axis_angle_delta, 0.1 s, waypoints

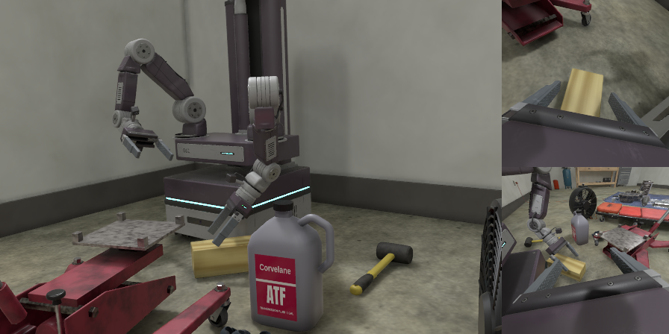R 372 -35 360, 23 88 -41, 97 -16 20, 110. L 344 192 115, 52 -42 -75, -63 -78 0, 110. Camera 1341 1178 560, -76 -63 -17, -63 77 -5

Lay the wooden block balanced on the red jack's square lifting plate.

right position: 0.0 0.1 -0.1
left position: -0.4 0.3 -3.9; rotation: -0.82 -0.55 -0.14 2.7
